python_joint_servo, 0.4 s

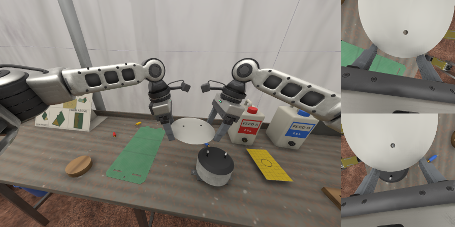R joints 91 38 -73 90 101 -96 -37, 476 -127 210, -1 26 -97, 100 4 0, 85. L joints 105 24 -92 87 109 -81 -24, 469 25 211, 1 -26 -97, -100 -5 0, 84. Torso joints 409. Base. Camera 131 6 460, 88 5 -48, 6 -100 0
right.servo_j([1.589, 0.657, -1.273, 1.579, 1.754, -1.671, -0.646])
right.gripper.move(0.085)
left.servo_j([1.827, 0.422, -1.603, 1.519, 1.911, -1.416, -0.426])
left.gripper.move(0.084)
torso.move(0.409)
base.move(0.000, 0.000, 0.000)

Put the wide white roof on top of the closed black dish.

right.servo_j([1.587, 0.652, -1.269, 1.584, 1.759, -1.659, -0.644])
right.gripper.move(0.083)
left.servo_j([1.824, 0.418, -1.598, 1.519, 1.915, -1.404, -0.423])
left.gripper.move(0.083)
base.move(-0.003, 0.000, -0.050)
